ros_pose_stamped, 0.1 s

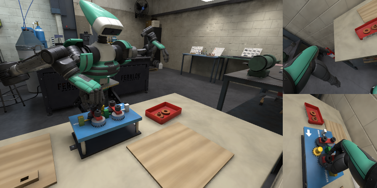R 410 -399 135, 0 -1 -100, 86 51 -1, 18, tips 15 24 124, 15 70 125, 6 44 71, -10 40 65, -21 39 59. L 378 228 252, 1 0 -100, -100 0 -1, 96, tips 15 12 123, 21 -106 124, 4 -106 125, -13 -107 122, -28 -104 102. Base. Camera 822 -707 383, -49 79 -36, 84 54 3
right_pose: {position: {x: 0.4099, y: -0.3988, z: 0.1353}, orientation: {x: 0.496, y: 0.868, z: -0.007, w: 0.003}}
right_gripper: {position: 0.0178}
right_thumb: {thumb_x: 0.0147, thumb_y: 0.0242, thumb_z: 0.1244}
right_index: {index_x: 0.0152, index_y: 0.0698, index_z: 0.1254}
right_middle: {middle_x: 0.0064, middle_y: 0.0441, middle_z: 0.0713}
right_ring: {ring_x: -0.0097, ring_y: 0.0402, ring_z: 0.0647}
right_little: {little_x: -0.0213, little_y: 0.0394, little_z: 0.0593}
left_pose: {position: {x: 0.3784, y: 0.2279, z: 0.2522}, orientation: {x: -0.707, y: 0.707, z: -0.002, w: 0.003}}
left_gripper: {position: 0.0960}
left_thumb: {thumb_x: 0.0150, thumb_y: 0.0120, thumb_z: 0.1231}
left_index: {index_x: 0.0211, index_y: -0.1057, index_z: 0.1242}
left_middle: {middle_x: 0.0040, middle_y: -0.1062, middle_z: 0.1253}
left_ring: {ring_x: -0.0126, ring_y: -0.1069, ring_z: 0.1215}
left_little: {little_x: -0.0282, little_y: -0.1044, little_z: 0.1022}
base: {forward: 0.0000, left: 0.0000, turn_left: 0.000}

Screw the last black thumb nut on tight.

right_pose: {position: {x: 0.4101, y: -0.3987, z: 0.1350}, orientation: {x: 0.280, y: 0.960, z: -0.003, w: 0.001}}
right_gripper: {position: 0.0181}
right_thumb: {thumb_x: 0.0144, thumb_y: 0.0247, thumb_z: 0.1243}
right_index: {index_x: 0.0150, index_y: 0.0690, index_z: 0.1254}
right_middle: {middle_x: 0.0064, middle_y: 0.0441, middle_z: 0.0733}
right_ring: {ring_x: -0.0097, ring_y: 0.0403, ring_z: 0.0654}
right_little: {little_x: -0.0206, little_y: 0.0395, little_z: 0.0596}
left_pose: {position: {x: 0.3788, y: 0.2281, z: 0.2521}, orientation: {x: -0.707, y: 0.707, z: -0.002, w: 0.002}}
